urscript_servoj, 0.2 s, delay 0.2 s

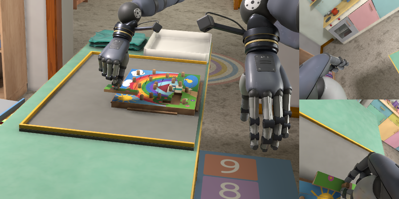R joints 52 57 -72 99 82 -44 -22, 514 -214 87, -1 1 -100, 57 82 0, 2, tips 15 35 125, 16 59 125, 7 44 71, -10 41 62, -21 40 57. L joints 82 86 -90 135 55 -109 127, 359 430 231, 0 0 -100, -17 -99 0, 96, tips 15 12 123, 21 -106 124, 4 -106 125, -13 -107 122, -28 -104 102. Torso joints 721. Base. Camera 707 1185 595, -19 -91 -37, -98 19 5
servoj([0.9068, 1.0035, -1.2501, 1.7315, 1.4269, -0.7663, -0.3787]) # right
rq_move(250) # right
set_thumb([0.015, 0.035, 0.125]) # right
set_index([0.016, 0.059, 0.125]) # right
set_middle([0.007, 0.044, 0.071]) # right
set_ring([-0.010, 0.041, 0.062]) # right
set_little([-0.021, 0.040, 0.057]) # right
servoj([1.4351, 1.4991, -1.5704, 2.3637, 0.9641, -1.8940, 2.2100]) # left
rq_move(0) # left
set_thumb([0.015, 0.012, 0.123]) # left
set_index([0.021, -0.106, 0.124]) # left
set_middle([0.004, -0.106, 0.125]) # left
set_ring([-0.013, -0.107, 0.122]) # left
set_little([-0.028, -0.104, 0.102]) # left
set_torso([0.721])
set_base([0.000, 0.000, 0.0000])

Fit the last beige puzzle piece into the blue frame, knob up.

servoj([0.8903, 1.0212, -1.2312, 1.7325, 1.6522, -0.8820, -0.7933]) # right
rq_move(255) # right
set_thumb([0.016, 0.037, 0.124]) # right
set_index([0.016, 0.056, 0.125]) # right
set_middle([0.006, 0.044, 0.071]) # right
